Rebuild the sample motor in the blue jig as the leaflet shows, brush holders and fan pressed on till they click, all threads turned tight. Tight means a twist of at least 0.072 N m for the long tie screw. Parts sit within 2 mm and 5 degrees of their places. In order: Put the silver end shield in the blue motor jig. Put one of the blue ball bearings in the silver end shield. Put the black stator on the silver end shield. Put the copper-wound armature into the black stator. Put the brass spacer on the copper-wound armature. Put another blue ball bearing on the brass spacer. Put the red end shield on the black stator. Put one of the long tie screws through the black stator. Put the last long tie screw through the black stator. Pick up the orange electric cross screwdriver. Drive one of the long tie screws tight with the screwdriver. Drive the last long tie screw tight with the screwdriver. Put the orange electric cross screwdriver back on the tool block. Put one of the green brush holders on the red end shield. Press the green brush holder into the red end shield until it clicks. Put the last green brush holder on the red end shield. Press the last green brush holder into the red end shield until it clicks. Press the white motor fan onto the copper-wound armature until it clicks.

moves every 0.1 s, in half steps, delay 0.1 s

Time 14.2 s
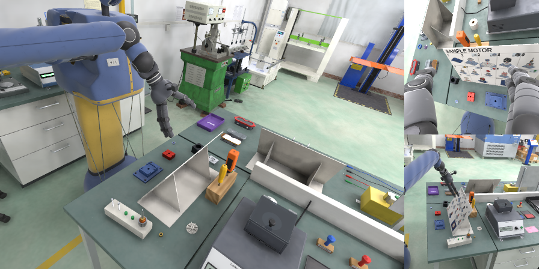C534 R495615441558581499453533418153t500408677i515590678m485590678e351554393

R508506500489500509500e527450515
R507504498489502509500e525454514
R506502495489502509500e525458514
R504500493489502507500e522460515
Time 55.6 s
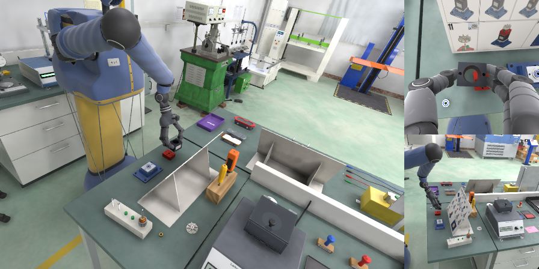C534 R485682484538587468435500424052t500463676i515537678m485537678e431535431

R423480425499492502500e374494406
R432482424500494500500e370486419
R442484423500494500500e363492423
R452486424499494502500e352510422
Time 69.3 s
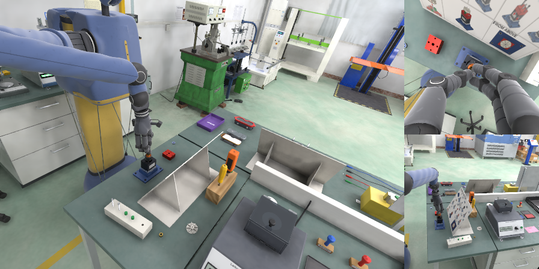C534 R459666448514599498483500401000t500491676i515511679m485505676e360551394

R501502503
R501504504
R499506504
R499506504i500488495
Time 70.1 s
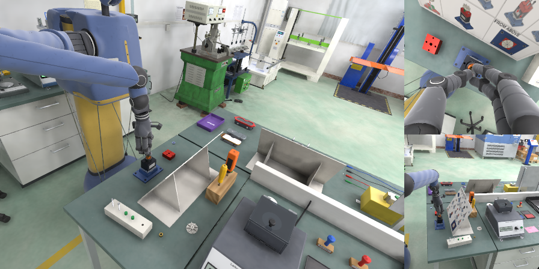C534 R459670448514599498483500401000t500491676i515511679m485505676e361553394

R499508504
R499506502
R499506502
R499506502
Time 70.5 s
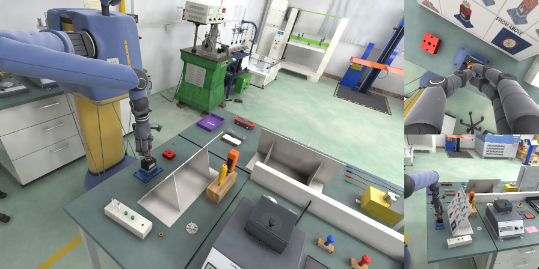C534 R459673448514599498483500401000t500491676i515511679m485505676e362555394

R501506504
R499496502
R499494504
R499496504
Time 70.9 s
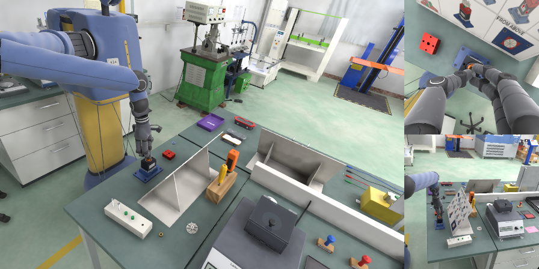C534 R459673448514599498483500401000t500491676i515511678m485505676e362555394

hold
hold
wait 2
R499490502
R499486502
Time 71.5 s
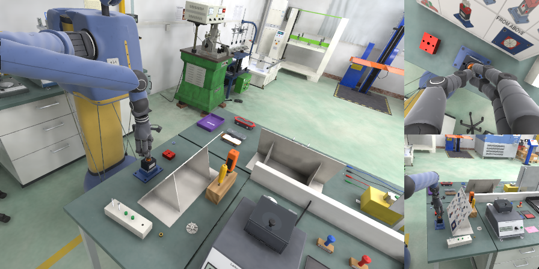C534 R459673448514599498483500401000t500491676i515511678m485505676e362555394

hold
R499492504
hold
hold
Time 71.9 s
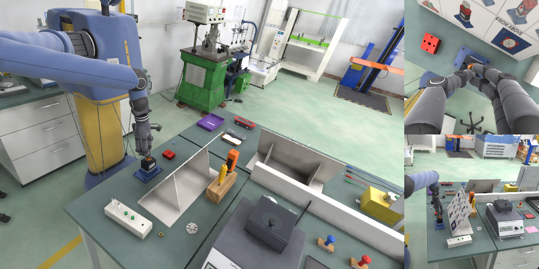C534 R459672448514599498483500401000t500491676i515511678m485505676e361554394

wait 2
R499498502
R499502504
R499504504
R501506504
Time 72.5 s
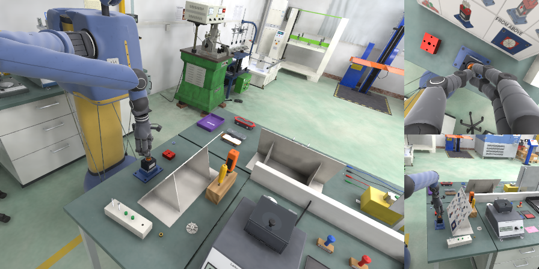C534 R459673448514599498483500401000t500491676i515511678m485505676e362555394

R501506503
R499506502
R499496504t500507497i500487494
R499494504
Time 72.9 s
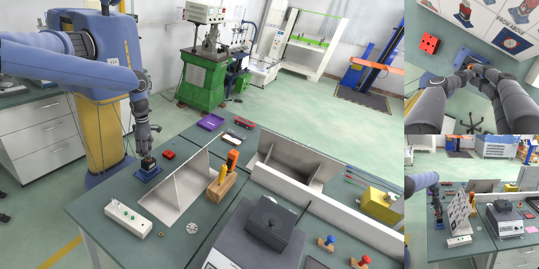C534 R459674448514599498483500401000t500492676i515511678m485505676e362556394

hold
hold
hold
hold
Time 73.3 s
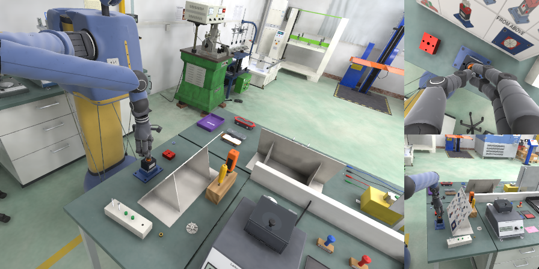C534 R459674448514599498483500401000t500491676i515511678m485505676e362556394

R497490503
R497486501
R499486502
hold
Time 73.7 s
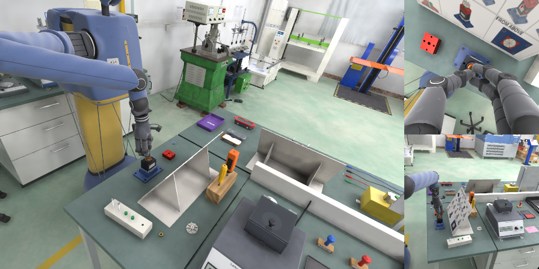C534 R459672448514599498483500401000t500491676i515511678m485505676e361555394

hold
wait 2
R499498502
R501500503
R501502503
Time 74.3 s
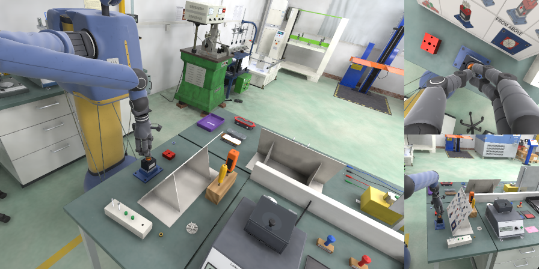C534 R459672448514599498483500401000t500491676i515511678m485505676e362555394

R501504503
R499506502
R499508504
R499496504
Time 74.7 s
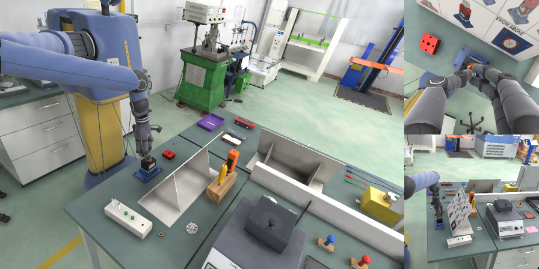C534 R459674448514599498483500401000t500491676i515510678m485505676e362556393

hold
hold
hold
hold
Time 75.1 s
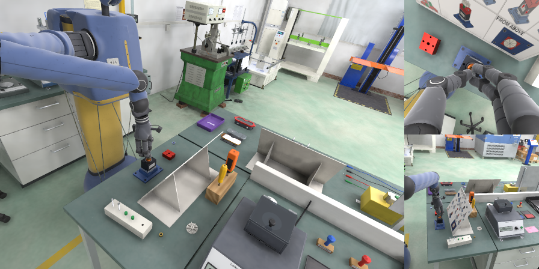C534 R459673448514599498483500401000t500491676i515510678m485505676e362556393

hold
R499490502
R497486501
R499488504
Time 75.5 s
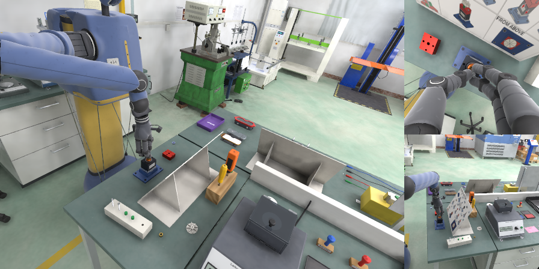C534 R459673448514599498483500401000t500491676i515510678m485505676e361556393

R499492504
hold
hold
hold
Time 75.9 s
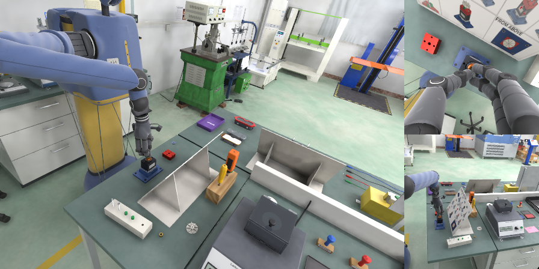C534 R459672448514599498483500401000t500491676i515510678m485505676e361555394

R499496504
R498498506
R498502506
R501504504
R499506504
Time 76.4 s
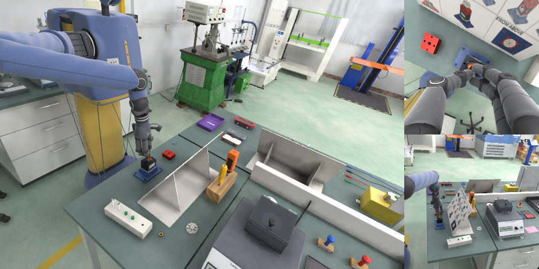C534 R459673448514599498483500401000t500491676i515510678m485505676e362556393

R499506504
R499506504
R499496502
R499494502
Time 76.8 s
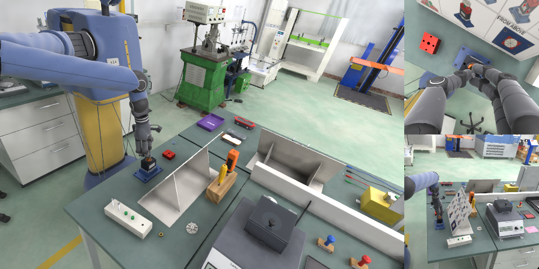C534 R459674448514599498483500401000t500491676i515510678m485505676e362556393

hold
hold
hold
hold
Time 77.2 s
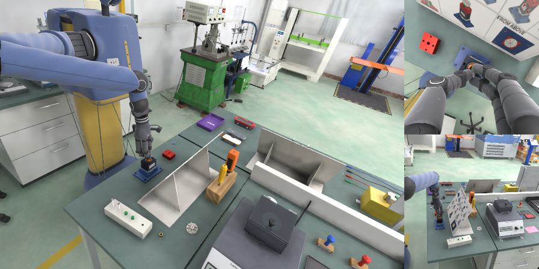C534 R459674448514599498483500401000t500491676i515510678m485505676e362556393

R499490504
R499486502
R499486502
hold
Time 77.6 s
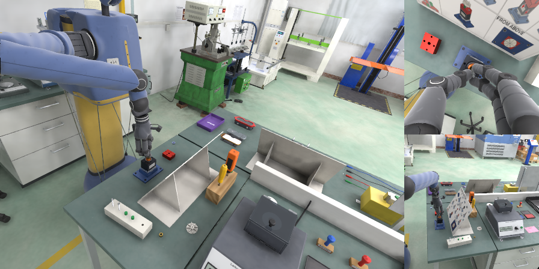C534 R459672448514599498483500401000t500491676i515510678m485505676e361556393

R499496504
hold
hold
hold
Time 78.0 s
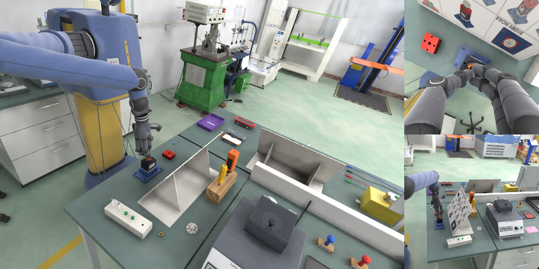C534 R459672448514599498483500401000t500491676i515510678m485505676e361556393

hold
R501494504
hold
hold
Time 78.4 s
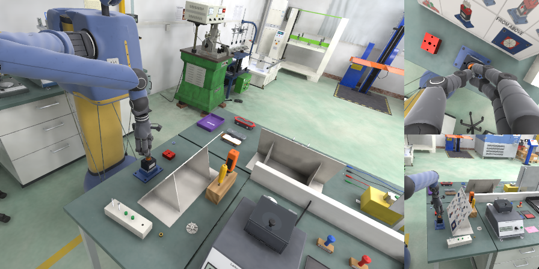C534 R459672448514599498483500401000t500491676i515510678m485505676e361556393

hold
hold
R497498501
R497500501
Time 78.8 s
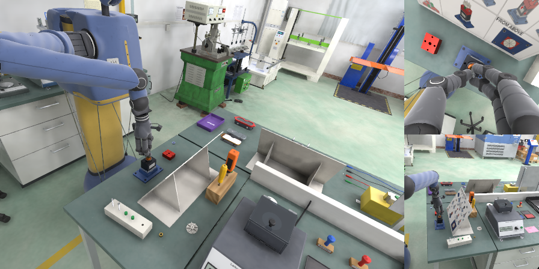C534 R459672448514599498483500401000t500491676i515510678m485505676e361556393

R497502501
R499504504
R499506504
R499506504
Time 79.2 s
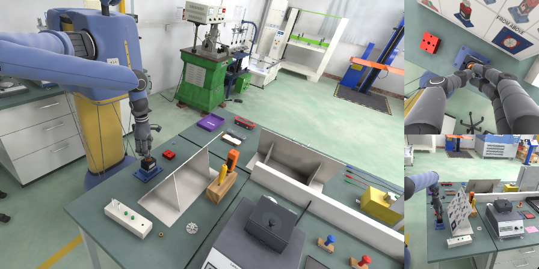C534 R459674448514599498483500401000t500491676i515510678m485505676e362557393

R499506502
R499506502
R499506502
R499506504
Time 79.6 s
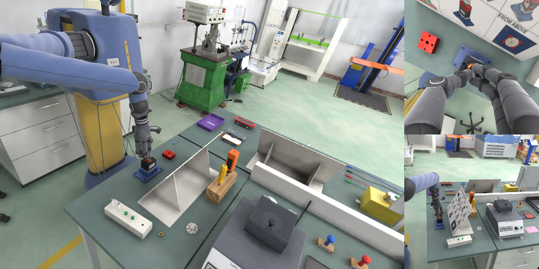C534 R459676448514599498483500401000t500491676i515510678m485505676e362558393

R499506504
R499504502
R499500502
R499496504
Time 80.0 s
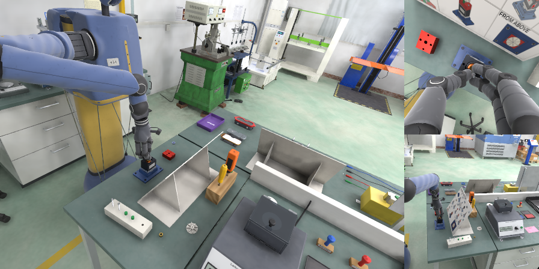C534 R459677448514599498483500401000t500491676i515510678m485505676e362559393

hold
hold
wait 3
R499498502t500505498i500492496
R499500502t500501500i500498499m500499500
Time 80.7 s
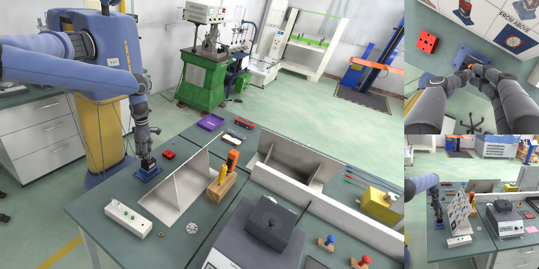C534 R459677448514599498483500401000t500491676i515510678m485505676e362559393

Rt500499500i500501500m500501500
Rt500497500i500502500m500503500
Rt500496500i500503500m500504500
Rt500494500i500505500m500507501
